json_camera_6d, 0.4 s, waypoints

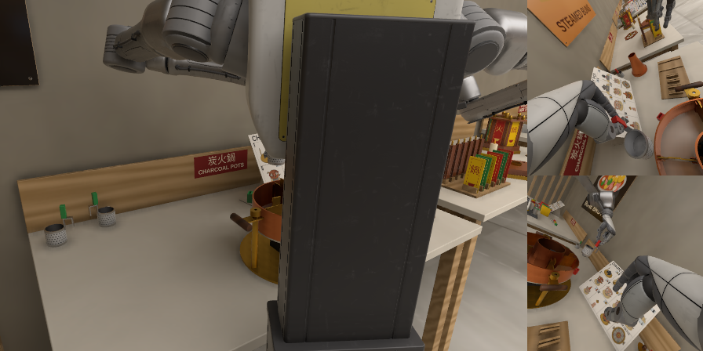R 428 -147 1205, -45 81 38, -87 -49 0, 21, tips 14 25 134, 16 78 136, 7 47 80, -11 43 72. L 56 -149 1135, -3 94 34, -50 28 -82, 0, tips 17 -39 134, 17 -63 135, 7 -49 68, -12 -46 60. Base. Camera 577, 3 -94 -34
{"right": {"position": [0.428, -0.147, 1.205], "rotation": [-0.179, 0.330, -0.927, -0.874, -0.486, -0.005], "gripper": 0.021, "thumb": [0.014, 0.025, 0.134], "index": [0.016, 0.078, 0.136], "middle": [0.007, 0.047, 0.080], "ring": [-0.011, 0.043, 0.072]}, "left": {"position": [0.056, -0.149, 1.135], "rotation": [0.866, 0.191, -0.462, -0.499, 0.282, -0.819], "gripper": 0.000, "thumb": [0.017, -0.039, 0.134], "index": [0.017, -0.063, 0.135], "middle": [0.007, -0.049, 0.068], "ring": [-0.012, -0.046, 0.060]}, "base": [0.000, 0.000, 0.000]}

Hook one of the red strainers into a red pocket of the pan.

{"right": {"position": [0.428, -0.147, 1.205], "rotation": [-0.179, 0.330, -0.927, -0.874, -0.487, -0.005], "gripper": 0.021, "thumb": [0.014, 0.025, 0.134], "index": [0.017, 0.077, 0.135], "middle": [0.006, 0.048, 0.080], "ring": [-0.010, 0.043, 0.071]}, "left": {"position": [0.128, -0.135, 1.109], "rotation": [0.967, 0.115, -0.227, -0.253, 0.321, -0.913], "gripper": 0.000, "thumb": [0.021, -0.076, 0.115], "index": [0.025, -0.027, 0.115], "middle": [0.007, -0.049, 0.068], "ring": [-0.011, -0.046, 0.060]}, "base": [0.000, 0.000, 0.000]}
